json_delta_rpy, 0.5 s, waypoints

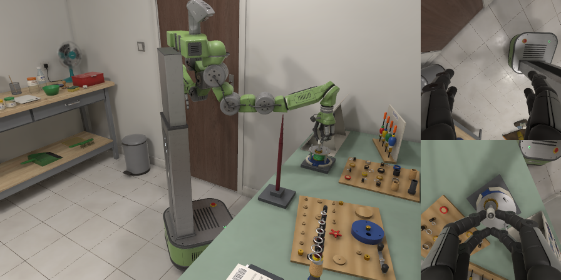R 568 -446 156, 0 0 -100, -12 99 0, 11, tips 18 -13 146, 18 14 146, -18 5 146, -18 -7 146. L 37 472 124, 0 0 -100, 0 -100 0, 126, tips 18 74 147, 18 -74 147, -18 -74 147, -18 74 147. Base. Camera -381 -1670 820, 25 88 -41, 96 -29 -3

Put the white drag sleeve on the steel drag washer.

{"right": {"position": {"x": -0.3, "y": -0.3, "z": -29.0}, "rotation": {"roll": -0.1, "pitch": -0.2, "yaw": -0.6}, "grip": 0.00, "thumb": {"thumb_x": 0.0, "thumb_y": 7.6, "thumb_z": -2.9}, "index": {"index_x": 0.0, "index_y": -10.5, "index_z": -3.8}, "middle": {"middle_x": 0.0, "middle_y": -11.1, "middle_z": -5.7}, "ring": {"ring_x": 0.0, "ring_y": 10.7, "ring_z": -4.9}}, "left": {"position": {"x": 0.0, "y": 0.3, "z": -0.2}, "rotation": {"roll": 0.0, "pitch": -0.1, "yaw": 0.0}}, "base": {"forward": -0.6, "left": 0.0, "turn_left": 0.0}}
